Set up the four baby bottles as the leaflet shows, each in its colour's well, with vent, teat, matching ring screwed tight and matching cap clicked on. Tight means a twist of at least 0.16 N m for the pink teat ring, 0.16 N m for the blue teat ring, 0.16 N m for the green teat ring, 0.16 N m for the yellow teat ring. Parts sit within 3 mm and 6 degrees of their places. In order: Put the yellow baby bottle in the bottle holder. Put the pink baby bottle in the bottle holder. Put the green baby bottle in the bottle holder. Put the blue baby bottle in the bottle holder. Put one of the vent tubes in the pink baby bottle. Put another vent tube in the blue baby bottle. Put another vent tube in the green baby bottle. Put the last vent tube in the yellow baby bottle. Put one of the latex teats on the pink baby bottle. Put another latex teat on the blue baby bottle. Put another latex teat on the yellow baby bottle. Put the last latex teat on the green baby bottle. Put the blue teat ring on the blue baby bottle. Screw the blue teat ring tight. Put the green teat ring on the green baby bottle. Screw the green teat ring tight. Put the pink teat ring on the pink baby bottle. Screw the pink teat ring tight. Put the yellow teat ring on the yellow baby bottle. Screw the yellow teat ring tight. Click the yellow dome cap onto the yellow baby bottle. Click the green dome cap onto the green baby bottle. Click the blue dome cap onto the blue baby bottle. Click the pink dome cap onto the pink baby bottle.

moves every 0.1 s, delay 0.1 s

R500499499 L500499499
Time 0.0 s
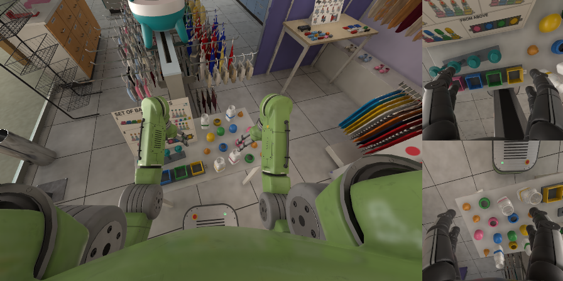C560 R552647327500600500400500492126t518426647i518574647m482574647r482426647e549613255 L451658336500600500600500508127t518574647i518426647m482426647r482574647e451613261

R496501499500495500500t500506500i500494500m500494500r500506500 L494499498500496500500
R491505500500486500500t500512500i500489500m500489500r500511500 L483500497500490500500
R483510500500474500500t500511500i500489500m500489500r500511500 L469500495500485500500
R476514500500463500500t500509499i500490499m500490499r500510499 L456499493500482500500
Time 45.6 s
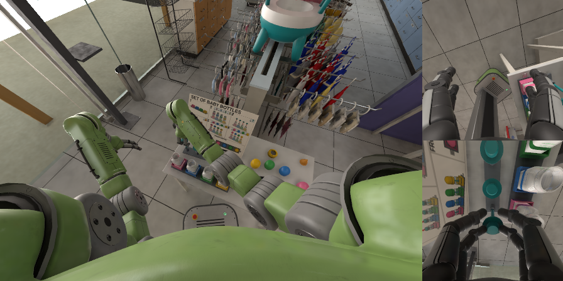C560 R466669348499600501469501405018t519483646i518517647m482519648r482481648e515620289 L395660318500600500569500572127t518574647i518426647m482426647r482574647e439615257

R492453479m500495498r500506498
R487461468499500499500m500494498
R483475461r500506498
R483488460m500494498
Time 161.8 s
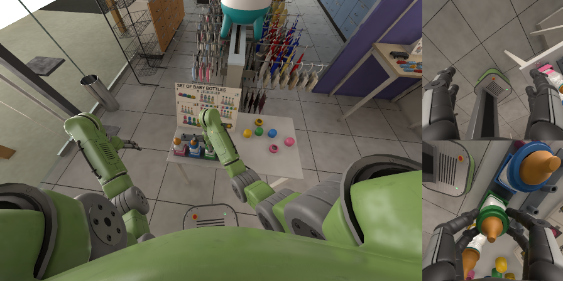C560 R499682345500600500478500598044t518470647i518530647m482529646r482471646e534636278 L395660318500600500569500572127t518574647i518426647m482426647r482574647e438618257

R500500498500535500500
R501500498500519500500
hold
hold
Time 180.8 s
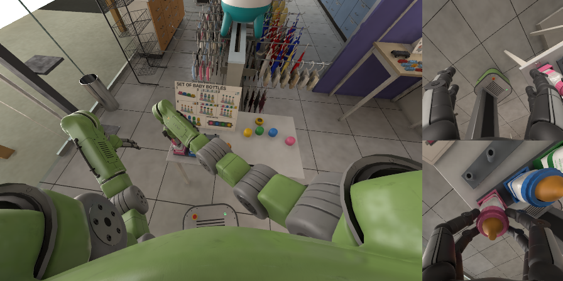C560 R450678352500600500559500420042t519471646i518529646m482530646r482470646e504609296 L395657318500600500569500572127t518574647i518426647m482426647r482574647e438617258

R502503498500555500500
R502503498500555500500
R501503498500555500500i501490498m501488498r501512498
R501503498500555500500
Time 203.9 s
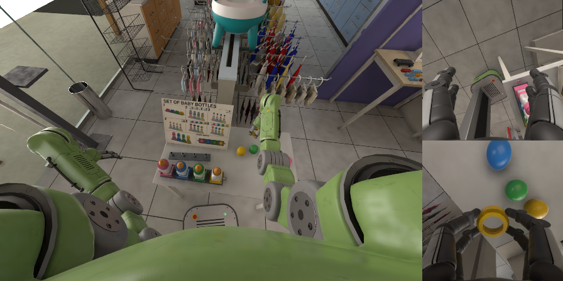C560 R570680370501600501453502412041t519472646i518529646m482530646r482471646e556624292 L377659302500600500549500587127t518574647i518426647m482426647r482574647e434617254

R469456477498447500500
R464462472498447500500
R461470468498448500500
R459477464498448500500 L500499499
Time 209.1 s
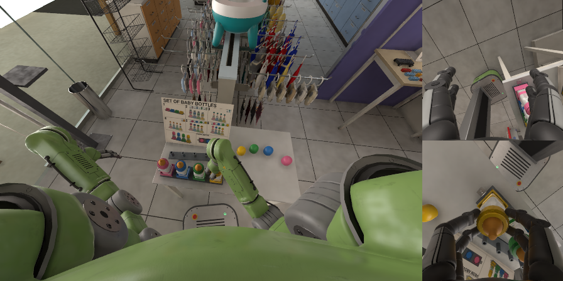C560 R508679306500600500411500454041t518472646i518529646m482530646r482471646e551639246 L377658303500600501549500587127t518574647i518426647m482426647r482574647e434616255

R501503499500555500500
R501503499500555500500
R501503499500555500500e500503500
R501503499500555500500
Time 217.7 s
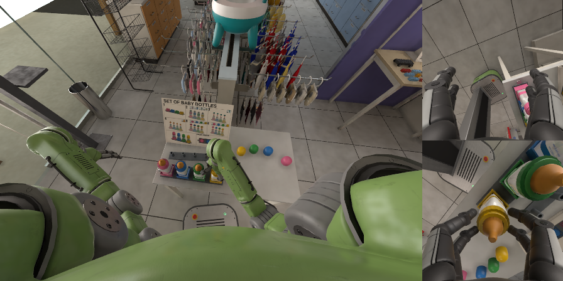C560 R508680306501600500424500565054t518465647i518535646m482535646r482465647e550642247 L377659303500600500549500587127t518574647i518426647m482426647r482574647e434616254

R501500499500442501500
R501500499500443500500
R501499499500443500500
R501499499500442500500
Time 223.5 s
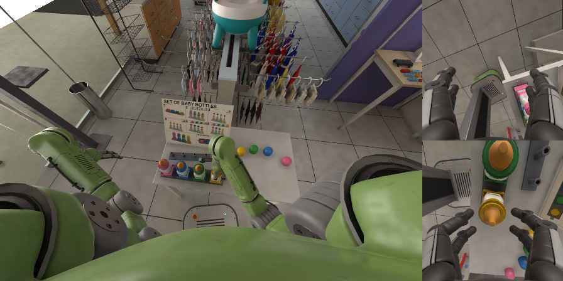C560 R512671307500600500498500600066t519459647i518541646m482541646r482459647e551637246 L377660303500600500549500587127t518574647i518426647m482426647r482574647e434617254

R538479525
R544489536
R544497542
R541504546
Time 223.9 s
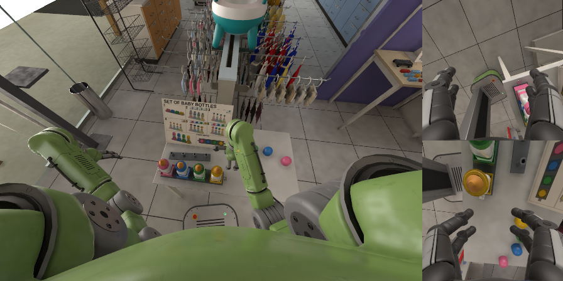C560 R532666323499600499498501600066t519459647i518541646m482541646r482459647e548631252 L377660303500600501549500587127t518574647i518426647m482426647r482574647e434617254

R538510547
R535518545
R531528542
R525536535
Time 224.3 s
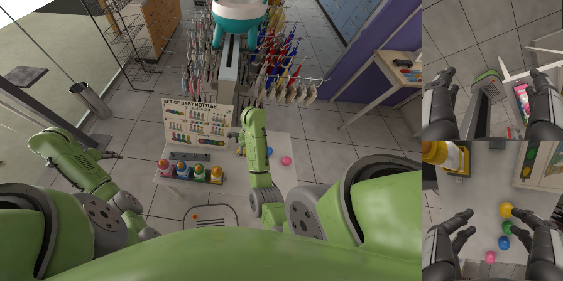C560 R544674340499600498498502600066t519459647i518541646m482541646r482459647e548634267 L377660303500600501549500587127t518574647i518426647m482426647r482574647e434617254

R518542526
R510541516
R504536508
R501525503
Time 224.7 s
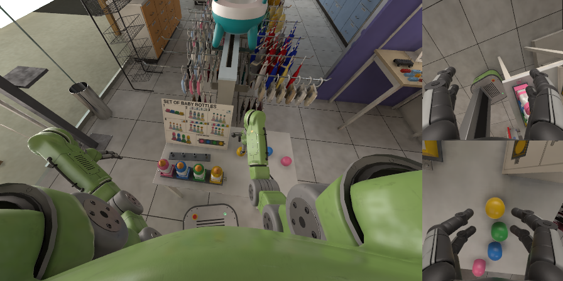C560 R550692347500600498498502600066t519459647i518541646m482541646r482459647e549639272 L377660302500600500549500587127t518574647i518426647m482426647r482574647e434617254

R501514501
R500506500
hold
hold
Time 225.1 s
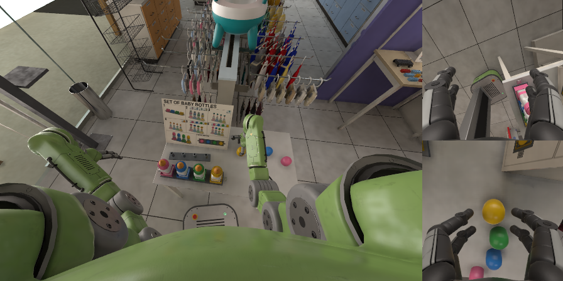C560 R550696348500600500498500600066t519459647i518541646m482541646r482459647e549640271 L377660302500600500549500587127t518574647i518426647m482426647r482574647e434617254

hold
R501508500t500503500i500497500m500497500r500503500e500507500
R501516500t500505500i500495500m500495500r500505500
R501521500t500505500r500505500
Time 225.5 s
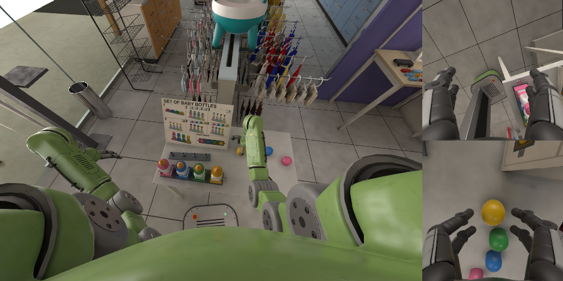C560 R550698348500600500498500600062t519461647i518539646m482539646r482461647e549640271 L377658302500600500549500587127t518574647i518426647m482426647r482574647e434617254

R500522500t500505500i500495500m500495500r500505500
R500520499t500505500i500495500m500495500r500505500
R500515499t500505500i500495500m500495500r500505500
R501508499t500505500i500495500m500495500r500505500
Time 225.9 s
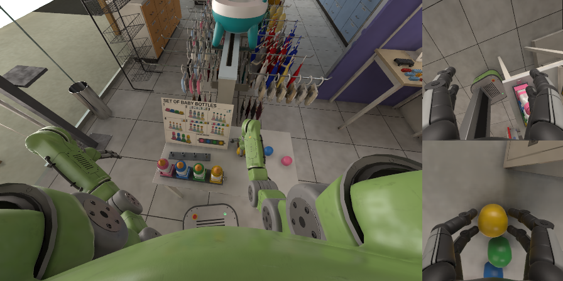C560 R550706348500600500498500600050t519468647i518533646m482534646r482467647e549641271 L377658302500600500549500587127t518574647i518426647m482426647r482574647e434617254

Rt500505500i500495500m500495500r500505500
Rt500505500i500495500m500495500r500505500
Rt500501500i500495500m500500501r500505500
Rt500504499i500496499m500495499r500505499
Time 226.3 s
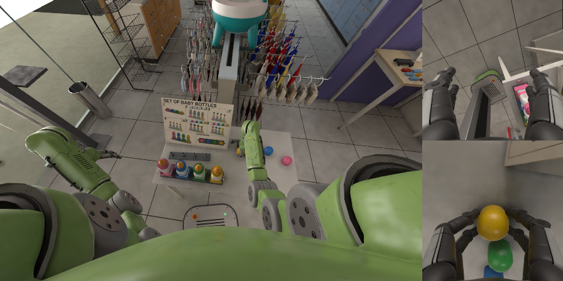C560 R550707348500600500498500600042t519471647i518530647m482531647r482471647e549641271 L377658302500600500549500587127t518574647i518426647m482426647r482574647e434617254

Rt500510497i500487496m500486496r500513496
R500498499t500516495i500478493m500477493r500522493
R500490499t500517495i500477493m500476493r500523493
R500479498t500515495
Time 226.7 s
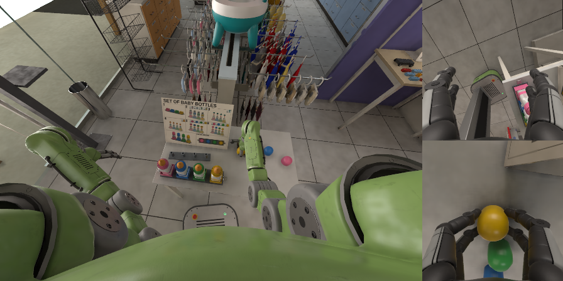C560 R550704348500600500498500600037t519474646i518527646m482527646r482473646e549641271 L377658302500600500549500587127t518574647i518426647m482426647r482574647e434617254

R499465497
R497455496m500479493
R493448493
R490445489
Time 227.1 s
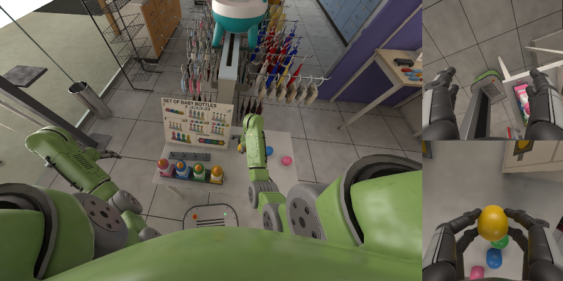C560 R548687346500600501498499600037t519474646i518527646m482527646r482473646e549639270 L377658302500600500549500587127t518574647i518426647m482426647r482574647e434616254

R485447484
R479451479
R473457472
R468464467
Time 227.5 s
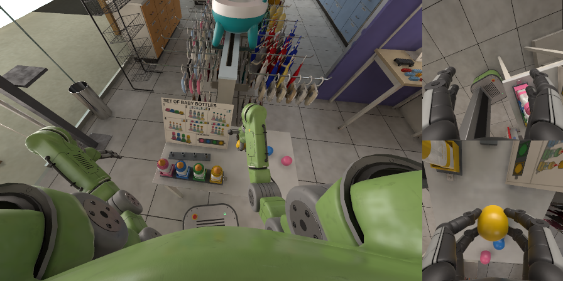C560 R540666338500600501498499600037t519474646i518527646m482527646r482474646e547632265 L377658302500600500549500587127t518574647i518426647m482426647r482574647e434616254

R464474462
R462481460
R461489459
R460496458
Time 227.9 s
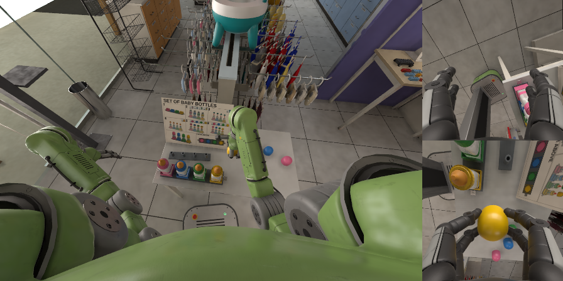C560 R524657322500600501498499600037t519474646i518527646m482527646r482474646e547624254 L377658303500600500549500587127t518574647i518426647m482426647r482574647e434617255

R462505460
R468513465
R478520476
R488522486
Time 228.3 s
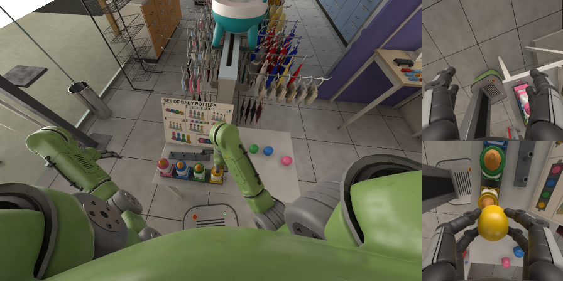C560 R510662308501600501498499600037t519474646i518527646m482527646r482474646e550628248 L377658303500600500549500587127t518574647i518426647m482426647r482574647e434617255

R495517493
R499510497
hold
hold
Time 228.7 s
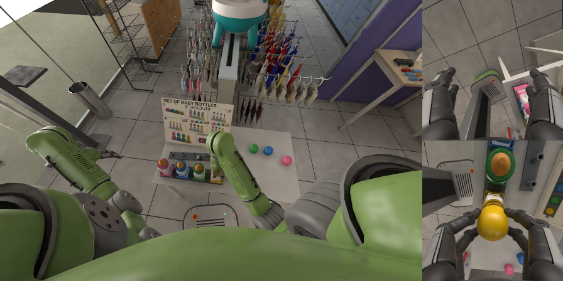C560 R508667306500600500498500600037t519474646i518527646m482528646r482473646e550632247 L377658303500600500549500587127t518574647i518426647m482426647r482574647e434617254

hold
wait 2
R501505500
R501510500
R500512499e502505498
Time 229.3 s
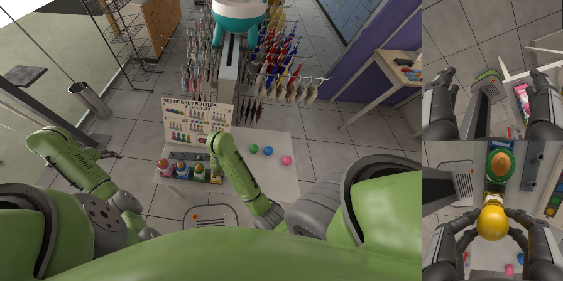C560 R508669306500600500498500600038t519474646i518527646m482528646r482473646e550633247 L377658303500600500549500587127t518574647i518426647m482426647r482574647e434617255

R500513499i501478493m501478493r501523492e502503497
R501512499e502504497
R501509499e501506498 Le500500500
R501507499
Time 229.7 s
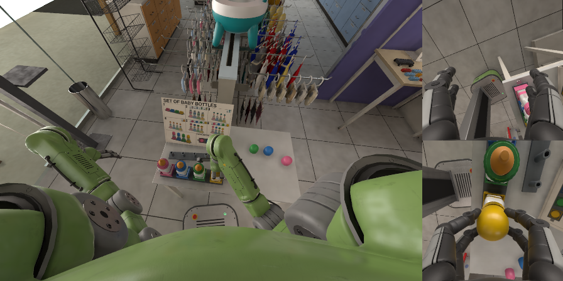C560 R508674306500600500498500600038t519474646i518528646m482528646r482473646e551634246 L377657303500600500549500587127t518574647i518426647m482426647r482574647e434616255

R501506499
R501508499
R501510499
hold
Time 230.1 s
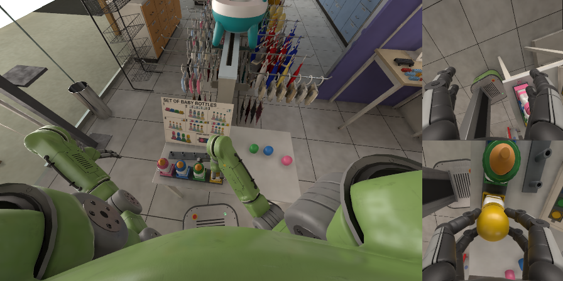C560 R508674307500600501498499600038t519474646i518527646m482528646r482473646e551635247 L377657303500600501549500587127t518574647i518426647m482426647r482574647e434616255

hold
R501504498
R501499498
R501496499
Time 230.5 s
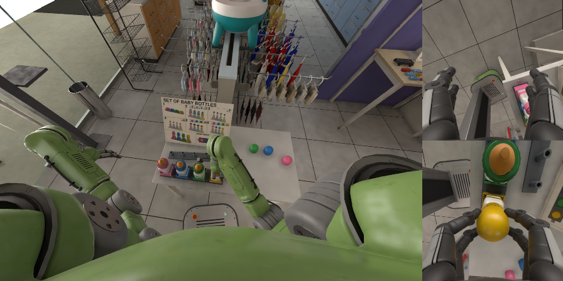C560 R508674307500600500498500600038t519474646i518528646m482528646r482473646e551635246 L377657303500600501549500587127t518574647i518426647m482426647r482574647e434616255

R501494499
R501494499
R501496498
hold
